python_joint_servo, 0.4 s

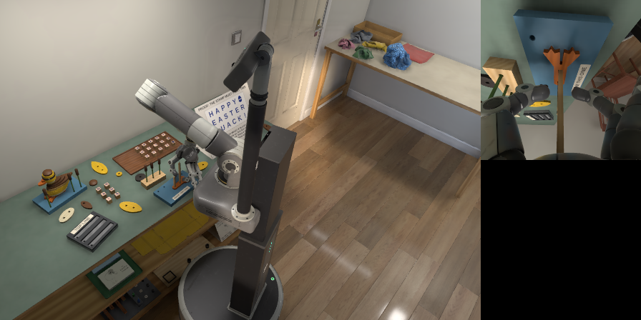R joints -12 57 -51 133 58 82 63, 377 -85 889, 6 48 -88, -99 17 2, 35, tips 0 -30 158, 30 124 157, 0 28 160, -30 125 157. Torso joints 854. Base. Camera -349 1008 2202, 26 -70 -67, -90 -42 8
arm.servo_j([-0.215, 0.999, -0.888, 2.316, 1.018, 1.430, 1.093])
arm.gripper.move(0.035)
arm.move_thumb(0.000, -0.030, 0.158)
arm.move_index(0.030, 0.124, 0.157)
arm.move_middle(0.000, 0.028, 0.160)
arm.move_ring(-0.030, 0.125, 0.157)
torso.move(0.854)
base.move(0.000, 0.000, 0.000)

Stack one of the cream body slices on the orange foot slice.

arm.servo_j([-0.328, 0.783, -1.080, 2.328, 0.738, 1.477, 1.251])
arm.move_thumb(0.000, -0.031, 0.158)
